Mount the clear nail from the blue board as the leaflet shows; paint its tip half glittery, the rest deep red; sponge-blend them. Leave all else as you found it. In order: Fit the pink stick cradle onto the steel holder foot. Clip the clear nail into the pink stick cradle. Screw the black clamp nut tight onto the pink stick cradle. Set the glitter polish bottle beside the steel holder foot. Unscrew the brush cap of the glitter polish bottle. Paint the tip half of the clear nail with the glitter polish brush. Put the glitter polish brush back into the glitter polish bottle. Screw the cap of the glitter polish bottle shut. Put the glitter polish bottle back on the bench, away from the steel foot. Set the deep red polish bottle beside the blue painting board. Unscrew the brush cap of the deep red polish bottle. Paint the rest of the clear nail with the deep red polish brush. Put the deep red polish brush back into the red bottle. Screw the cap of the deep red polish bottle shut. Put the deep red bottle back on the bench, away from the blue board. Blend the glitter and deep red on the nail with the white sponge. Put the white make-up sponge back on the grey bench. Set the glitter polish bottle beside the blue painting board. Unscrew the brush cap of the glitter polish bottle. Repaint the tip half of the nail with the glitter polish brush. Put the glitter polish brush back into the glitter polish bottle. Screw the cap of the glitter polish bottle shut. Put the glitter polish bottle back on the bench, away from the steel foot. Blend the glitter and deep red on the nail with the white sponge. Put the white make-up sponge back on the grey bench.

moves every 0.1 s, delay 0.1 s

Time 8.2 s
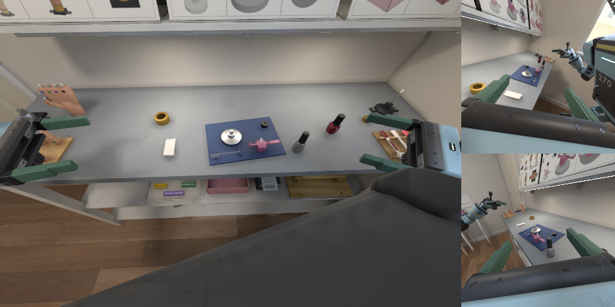C556 R573564304412509547547492588110e621598212 L430561298595510531532496405110e380586210 E482556

hold
E500490
E499466
E497432
E495401
E495383
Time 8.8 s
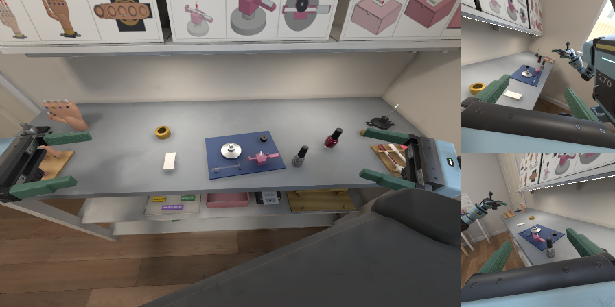C552 R571564302413509548548492588110e618598209 L428560297595510530531496405110e377586210 E481549

E495382
E496399
E497432
hold
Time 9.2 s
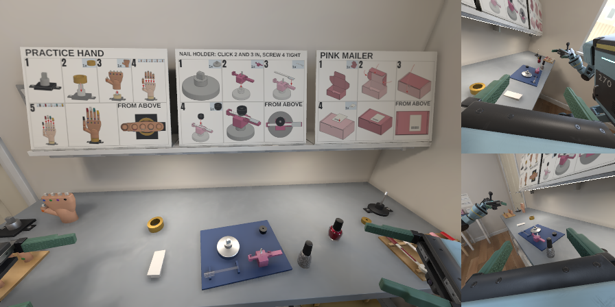C524 R571572303412509547546492588110e619606210 L428569295594510531532496405110e377594207 E480524

hold
hold
hold
hold
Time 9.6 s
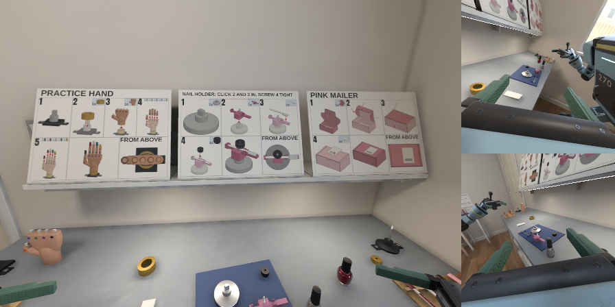C514 R568581302411509545544492589110e618615211 L425577292594510534534496406110e377603203 E480514

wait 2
B498501494
B494503480
B489505462
B485508447
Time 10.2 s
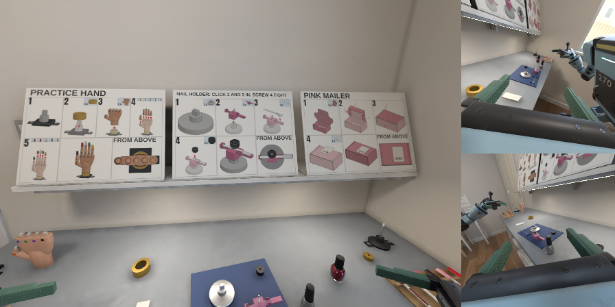C515 R568583297412509546545492589110e617616207 L425579288594510532533496406110e376605198 E480514

B482510438
B481510436
B482509439
B485508447
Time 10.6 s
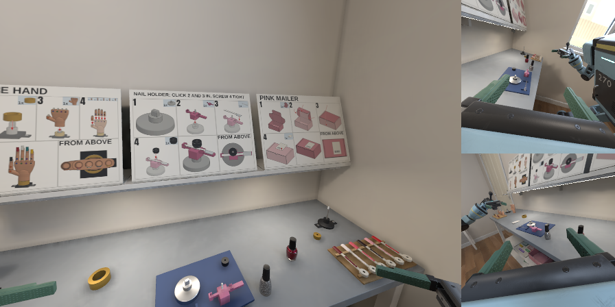C514 R574580298412509546545492589110e622613209 L431576289594510532533496406110e381602198 E480514

B489506461
B494503478
hold
hold
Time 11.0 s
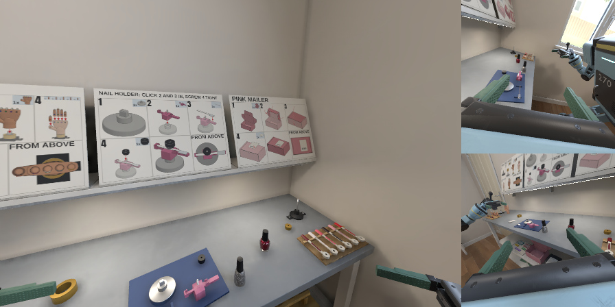C514 R572581305411509545544492589110e622615215 L429578294594510534534496406110e381604205 E480514

hold
hold
hold
hold
hold
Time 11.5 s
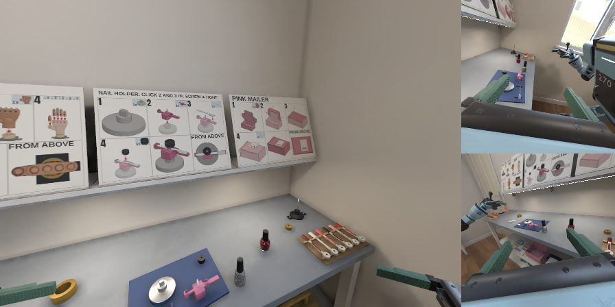C514 R571581305411509544544492590110e622615214 L429578294593510534535496406110e381603204 E480514

hold
R500500502501500499500
R500500504502501499500
R499501507503502498500
R499501510505503497500
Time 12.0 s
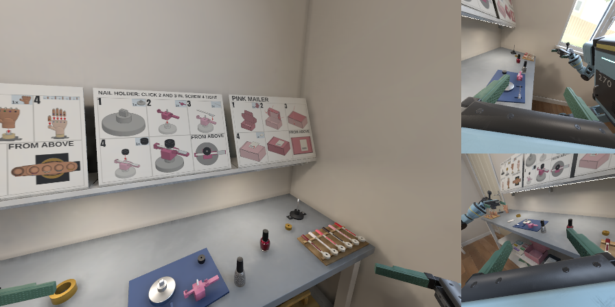C514 R571581306411509545544490589110e622615215 L429578294593510534535496406110e381603204 E480514

R499500513507504496500
R499500516509504494500
R499500518510505493500
R499499521511506493500
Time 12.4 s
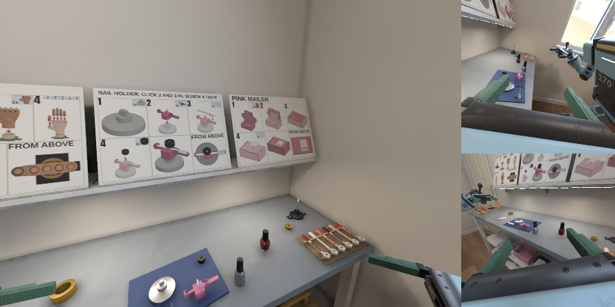C514 R571582313415510551548477585110e623616218 L429578294593510534535496406110e381603204 E480514

R499497523513506492500
R499496525515507490500
R499494526517508489500
R499490527519508488500
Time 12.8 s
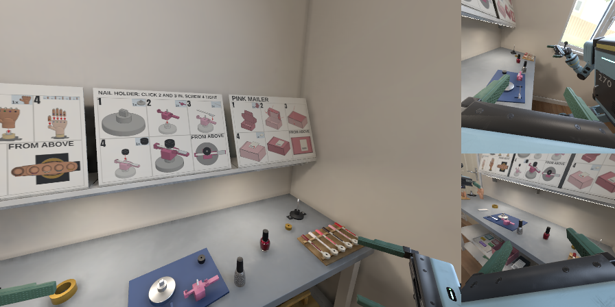C514 R570580323422509561551454572110e623617224 L429578294593510534535496406110e381603204 E480514

R499487528520508487500
R499485528522509486500
R499481527524510485500
R498477526526510484500
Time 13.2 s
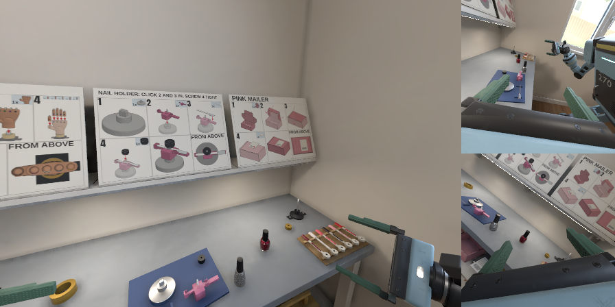C514 R570574335432502573547425546110e623618233 L429578294593510534535496406110e381603204 E480514

R497472524528510483500
R496468521529511482500e501497524
R494464517531511481500e502495524
R491460512532511480500e501495525
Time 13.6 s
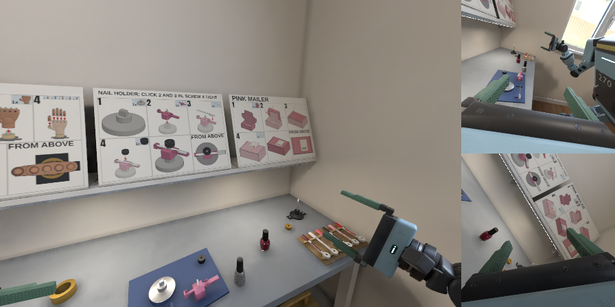C514 R568562345442486580528404503110e623618243 L429578294593510534535496406110e381603204 E480514

R490458508534512479500e500495526
R487455502536512479500e500493525
R484454496537513479500e500492525
R481454489538513478500
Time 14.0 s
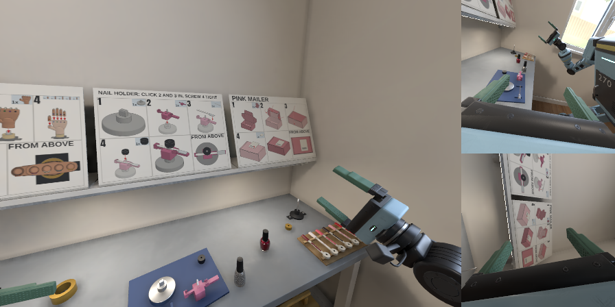C514 R564545347448464578498410457110e623615255 L429578294593510534535496406110e381603204 E480514

R477457483539513478500
R474459477540513478500
R471463471541513478500
R469469467542512478500
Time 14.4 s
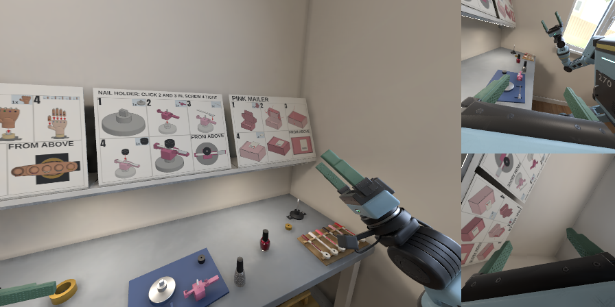C514 R553524339445438556458462418110e622611266 L429578294593510534535496406110e381604204 E480514

R467477464543512478500
R465484462543512479500e503483519
R464492460543511479500e502484518
R464501461544511479500
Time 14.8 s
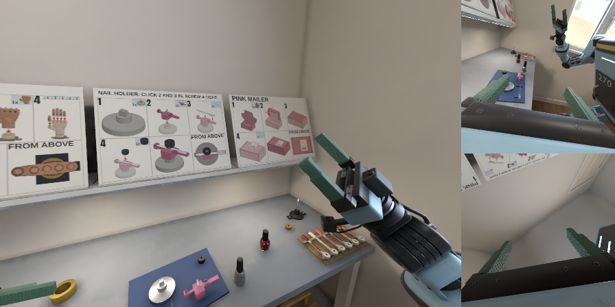C514 R538515323431431524442532425110e624604275 L429578294593510534535496406110e381603204 E480514

R465509464544510479500
R467516468543509480500
R470523472542509480500e502481512
R473528477541508481500e502484510
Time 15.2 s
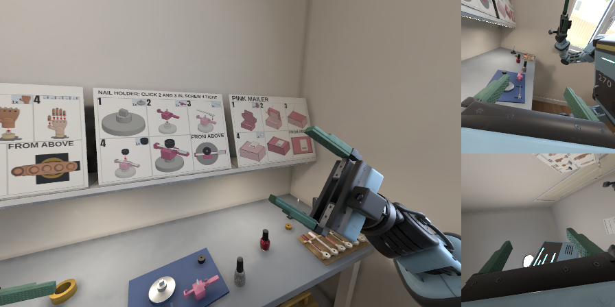C514 R523520308414449496451583474110e625596281 L429578294593510534535496406110e381603204 E480514

R476533482540507481500e503483509
R481536488538506481500e503481508
R485538494537505480500e504482507
R489538500535504481500e504483506
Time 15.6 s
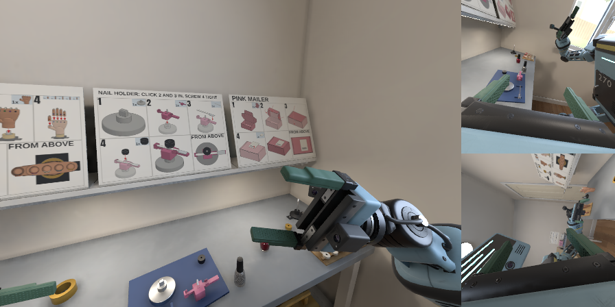C514 R514535301403481484477592531110e626589285 L429578294593510534535496406110e381603204 E480514

R493537506533504482500e504484505
R497536509531504482500e503485504
R501533512529503482500e504485503
R504530515526503483500
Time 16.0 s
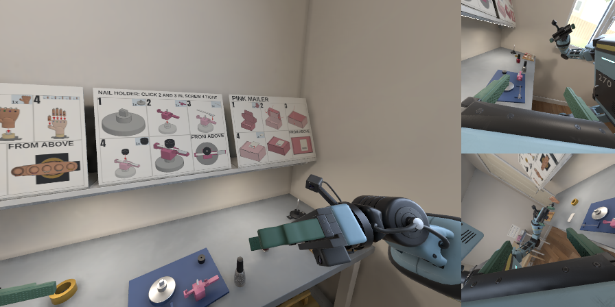C514 R511551303402515489503568573110e628582287 L429578294593510534535496406110e381603204 E480514

R507528517524503484500
R508525517522502484500
R509521517520502485500
R510517517517502487500
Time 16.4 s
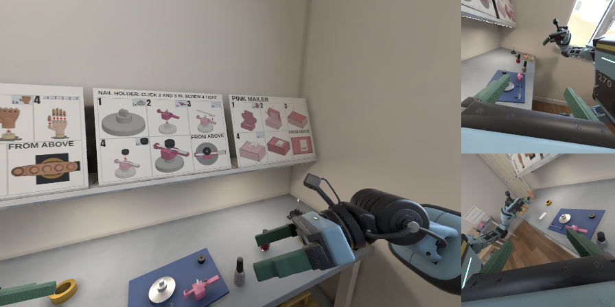C514 R513561310407537501517540590110e629577288 L429578294593510534535496406110e381603204 E480514

R511514516515502488500
R510512515513502489500
R509510513511501491500
R508508511509501493500e504493498
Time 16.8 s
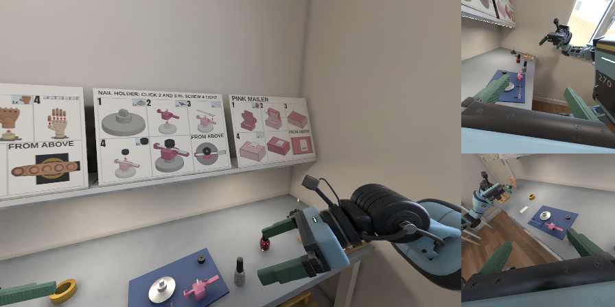C514 R518568317415552514524514596110e630574288 L429578294593510534535496406110e381603204 E480514

R507505508507501494500
R505503505505501496500
R503502504503501498500
R501501502501500499500
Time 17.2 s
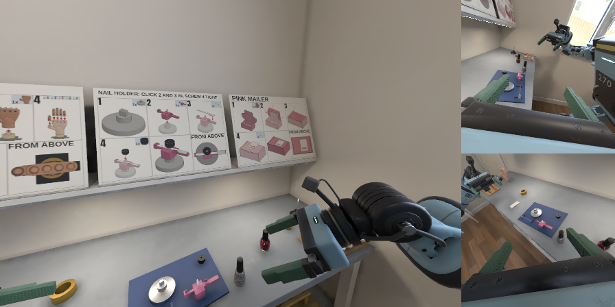C514 R521570321420557521526501596110e631572288 L429578294593510534535496406110e381603204 E480514

hold
hold
hold
E509514
E527542
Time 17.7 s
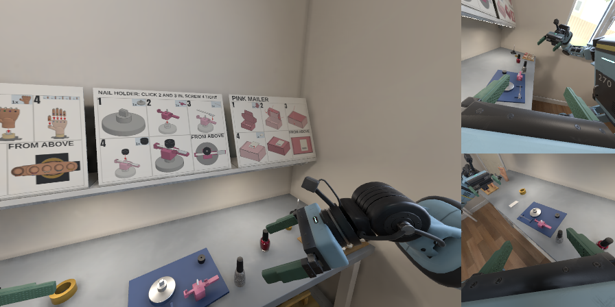C514 R521570321421557522526500596110e631572288 L429578294593510534535496406110e381603204 E480514

E547574
E561595
E562597
E548576
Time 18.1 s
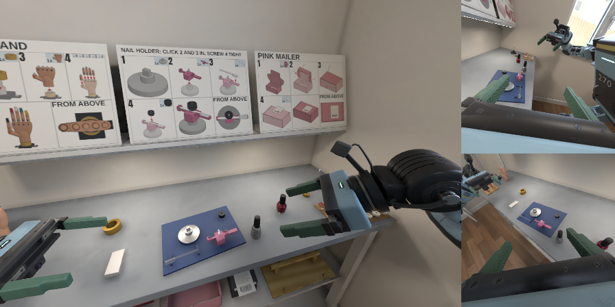C525 R528562317424557532539500592110e633564269 L433570302597510522522496403110e374596219 E489528

hold
hold
hold
hold
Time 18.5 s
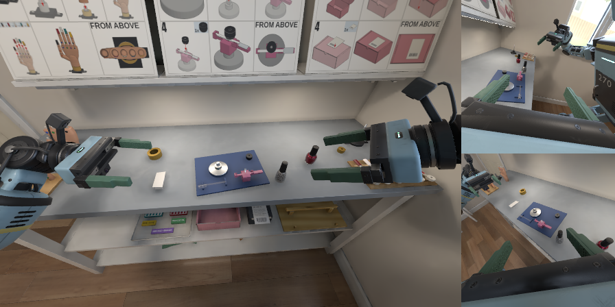C542 R546557309432557546556500583110e640559243 L450565313599510503503496400110e377591243 E498543

hold
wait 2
R495506503499497499460
R490512508498493497460
R481522515497487495460
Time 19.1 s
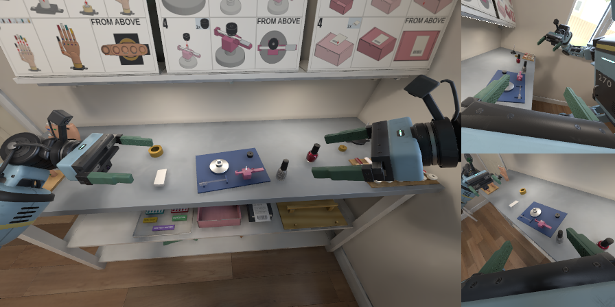C543 R547557309432557546556500583110e639560243 L451565313599510502502496400110e377590244 E499543

R474530520496481493460
R469536524496478491468
R468538525497477490500
R468538524498477489500
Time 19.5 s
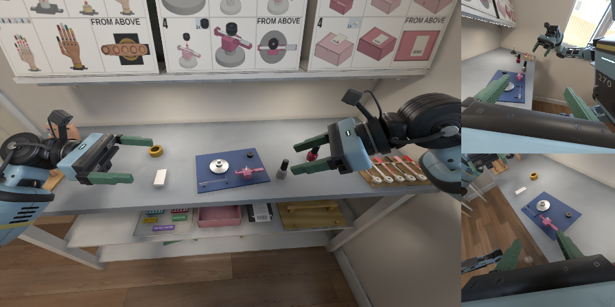C543 R536570318429566524532501595070e627570260 L451565313599510502502496400110e377590244 E499543

R470537524499477489500
R471536525500477490500
R474533523501479491500
R481525518501485493500
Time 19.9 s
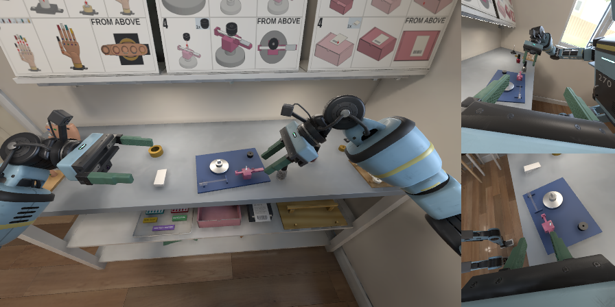C543 R523586328436577498497501600048e607573278 L451565313599510502502496400110e377590244 E499543

R489515511501491495500
R495507506501496498500
hold
hold
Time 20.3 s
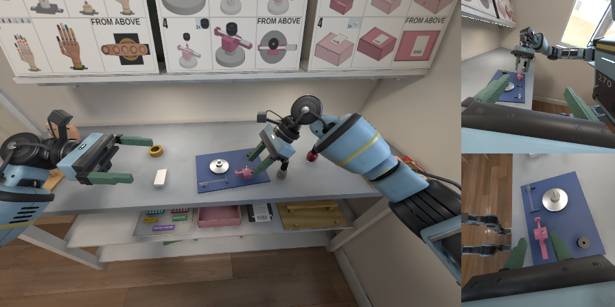C543 R517593334444582488481501598048e596572285 L451565313599510502502496400110e377590244 E499543

hold
hold
R498503500
R496506500
R492511501501500499500
